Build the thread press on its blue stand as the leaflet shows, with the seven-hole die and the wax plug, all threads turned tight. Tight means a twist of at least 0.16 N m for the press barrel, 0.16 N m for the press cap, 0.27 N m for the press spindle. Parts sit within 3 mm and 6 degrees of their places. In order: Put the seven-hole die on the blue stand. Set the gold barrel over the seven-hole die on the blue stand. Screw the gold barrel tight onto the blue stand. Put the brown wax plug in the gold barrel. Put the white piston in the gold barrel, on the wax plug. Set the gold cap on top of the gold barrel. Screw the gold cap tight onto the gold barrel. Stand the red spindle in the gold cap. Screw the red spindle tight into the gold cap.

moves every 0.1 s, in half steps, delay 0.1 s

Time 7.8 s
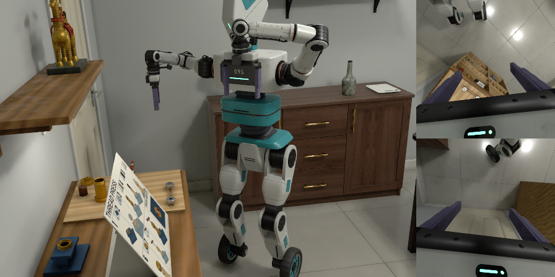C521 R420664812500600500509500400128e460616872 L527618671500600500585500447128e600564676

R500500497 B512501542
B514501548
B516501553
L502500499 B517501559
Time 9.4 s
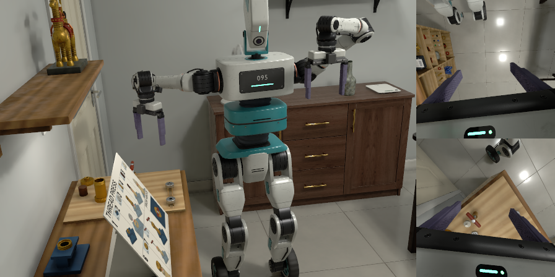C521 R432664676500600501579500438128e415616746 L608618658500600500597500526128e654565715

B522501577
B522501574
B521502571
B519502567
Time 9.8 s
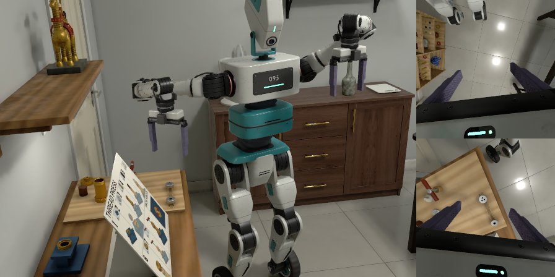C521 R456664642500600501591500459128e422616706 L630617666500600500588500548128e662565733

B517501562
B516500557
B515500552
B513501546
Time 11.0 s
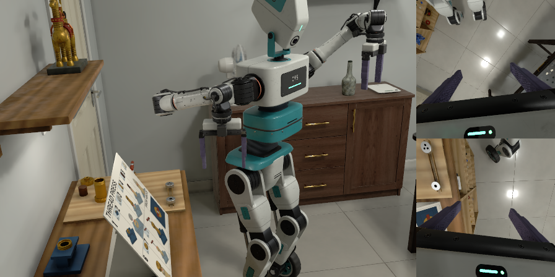C521 R504663605500600501600500494128e450616653 L659618689500600500565500576128e665564763

B512500486
B517500480
B521500474
R500500500 L500500497 B525499468
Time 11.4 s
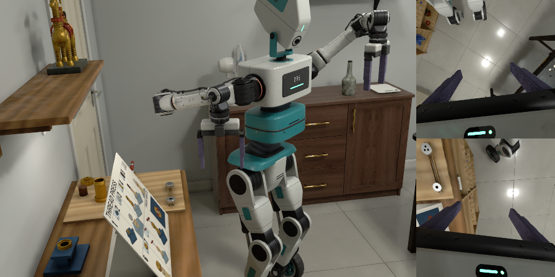C521 R503663605500600500599500490128e451616655 L661618682500600500568500573128e670564755

B530499463
B534499457
B538498452
B542498447
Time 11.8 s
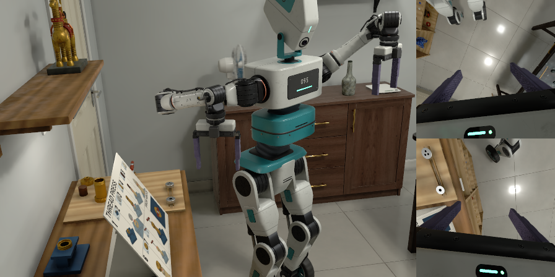C521 R498663602500600500598500479128e453616659 L664617661500600500576500565128e682564733

R498502499 B546498443
B549497438
B552496434
L499500497 B555496430
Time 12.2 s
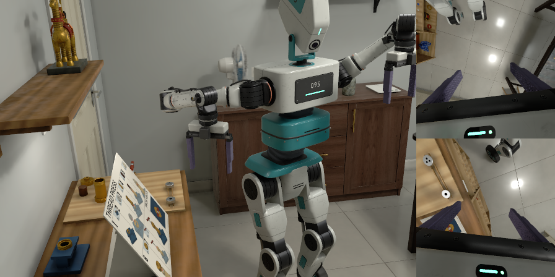C521 R492663600500600500592500462128e456616663 L666618629500600500586500551128e695564696

R497500501 B558496427
B560496425
B562496422
B563496420
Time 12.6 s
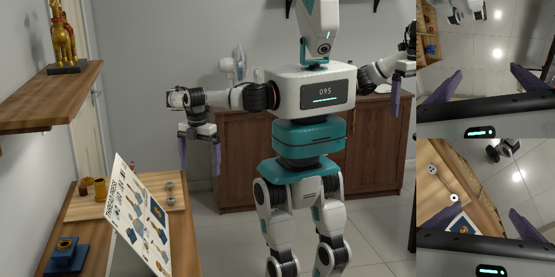C521 R482663599500600500582500442128e462616669 L658618588500600500595500530128e702564647

R500502500500502500500 B564495418
L498500500 B565495417
R498502500 B566495416
B567495416
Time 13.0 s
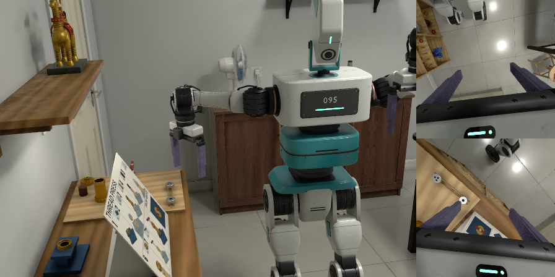C521 R472663600500600500564500423128e470616673 L640618546500600500600500506128e697564592

B567495417
B566495417
B565495418
B563495420
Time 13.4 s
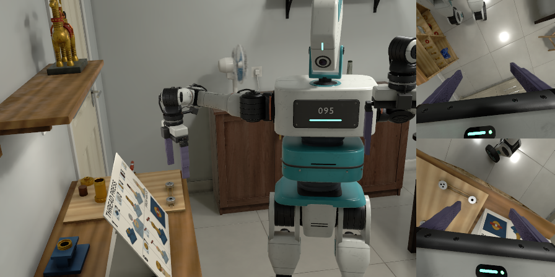C521 R462663603500600500542500409128e479616674 L610618508500600500598500480128e678564538

B562495422
B560495423
B558496426
B555497430
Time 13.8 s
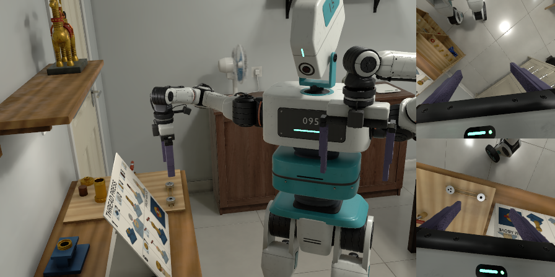C521 R454663609500600500519500402128e487616674 L575618481500600500590500457128e647564494

R500500500 B553497434
B550497437
B547497441
B543498446
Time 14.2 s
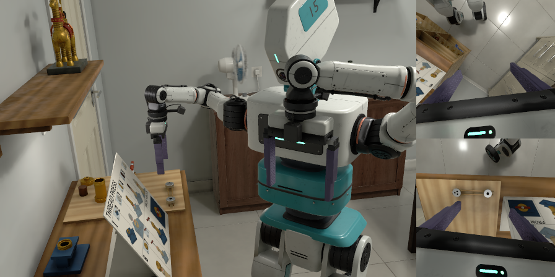C521 R448664615500600500498500400128e494616672 L540618465500600500579500439128e613564463

B539498451
R500500500 L503500500 B534499456
B530499461
B526499466
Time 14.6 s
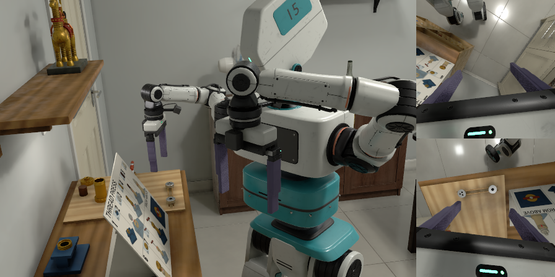C521 R444664621500600500483500401128e499616670 L512618458500600500569500428128e584564444

B522499472
R500500500500498500500 B518500478
B513500485
R501498498 L503498499 B507500491
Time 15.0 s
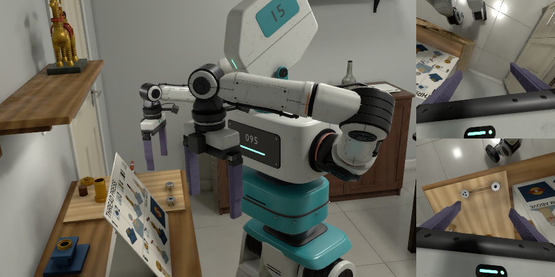C521 R443664624500600500475500403128e501616668 L495618456500600500562500422128e567564436

hold
hold
R500500500 L502500501
hold
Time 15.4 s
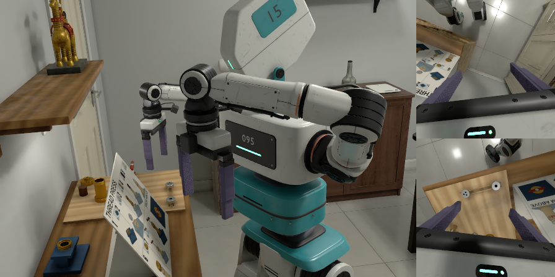C521 R443663625500600500474500404128e501616668 L493617456500600500561500421128e564564435

hold
hold
hold
E492501
E471504
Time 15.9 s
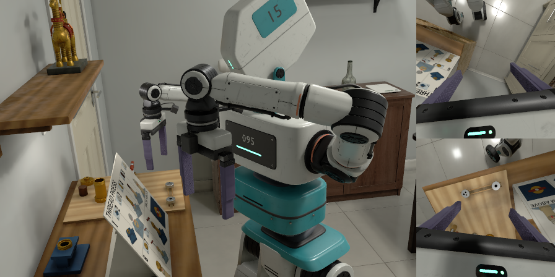C521 R443664625500600500474500404128e501616668 L493618456500600500561500421128e564564435

E439509
E406514
E380518
E366520
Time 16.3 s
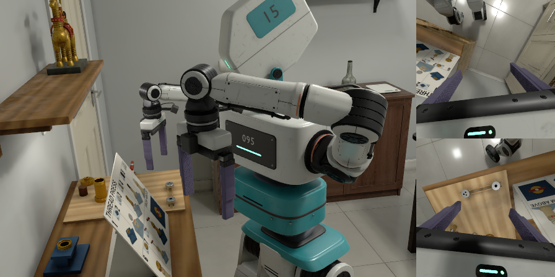C521 R443664625500600500474500404128e501616668 L493618456500600500561500421128e564564435

E366520
E380517
E407513
E442508
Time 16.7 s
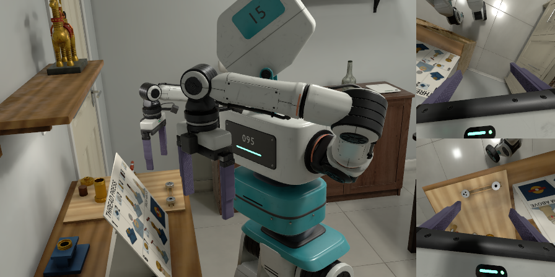C521 R443664625500600500474500404128e501616668 L493618456500600500561500421128e564564435

hold
hold
hold
hold
